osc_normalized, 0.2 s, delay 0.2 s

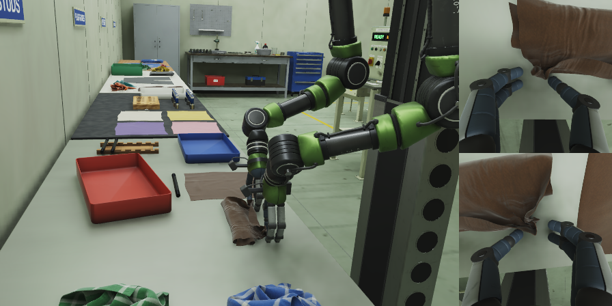R 284 -121 838, 0 0 -100, -7 -100 0, 40, tips 0 -29 145, 12 28 146, -12 28 147. L 295 61 839, 1 0 -100, -8 -100 0, 40, tips 0 29 146, 12 -28 147, -12 -28 147. Base. Camera 609 937 1316, -21 -93 -29, -98 21 4

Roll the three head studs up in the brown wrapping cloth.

[-0.063, -0.003, -0.002, 0.000, 0.000, 0.000, 0.37, 0.000, 0.000, 0.000, 0.000, 0.000, 0.000, 0.000, 0.000, 0.000, -0.062, 0.006, -0.001, 0.000, 0.000, 0.000, 0.36, 0.000, 0.000, 0.000, 0.000, 0.000, 0.000, 0.000, 0.000, 0.000, 0.000, 0.000, 0.000]
